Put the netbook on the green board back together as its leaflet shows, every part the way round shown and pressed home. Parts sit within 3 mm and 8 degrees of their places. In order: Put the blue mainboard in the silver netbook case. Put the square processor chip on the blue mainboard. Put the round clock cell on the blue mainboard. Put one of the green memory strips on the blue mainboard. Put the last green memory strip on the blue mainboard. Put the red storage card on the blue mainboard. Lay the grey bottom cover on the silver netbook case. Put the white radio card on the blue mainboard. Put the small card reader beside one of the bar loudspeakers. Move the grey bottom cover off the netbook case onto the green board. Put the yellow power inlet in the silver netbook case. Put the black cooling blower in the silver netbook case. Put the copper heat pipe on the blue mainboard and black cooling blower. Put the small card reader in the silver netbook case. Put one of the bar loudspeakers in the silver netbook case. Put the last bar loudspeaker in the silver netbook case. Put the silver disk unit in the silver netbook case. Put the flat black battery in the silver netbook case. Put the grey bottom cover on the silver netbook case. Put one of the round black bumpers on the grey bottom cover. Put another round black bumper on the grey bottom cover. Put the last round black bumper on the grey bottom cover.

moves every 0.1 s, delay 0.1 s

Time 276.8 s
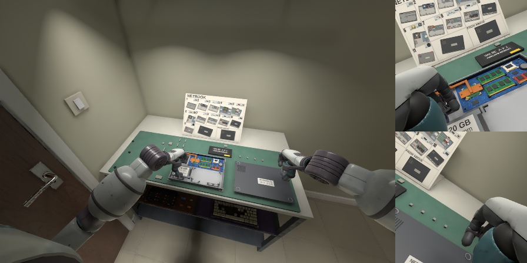C541 R600645347501600507522493597016t524533633i526584636m509554593e665577227 L482667366523597495476500403040t522484646i522401647m508446593e391647260 E513541

Le536521483
Le537520484
Le538519485
Le540517486
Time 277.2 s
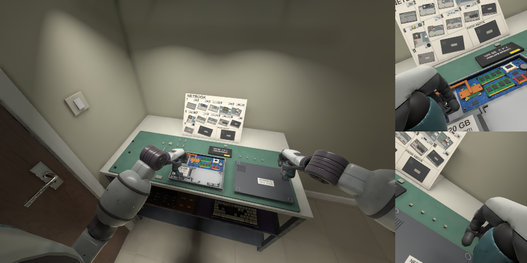C541 R600645348501600507522493597016t524533633i526584636m509554593e665577227 L482667366523597495476500403040t522484646i522401647m508446593e406655254 E513541

Le541516487
Le541513488
Le528509492
hold
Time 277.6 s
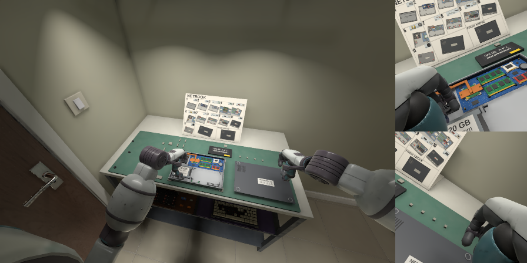C541 R600645347501600507522493597016t524533633i526584636m509554593e665577227 L482667366523597495476500403040t522484646i522401647m508446593e421660249 E513541

hold
L499500500
hold
hold
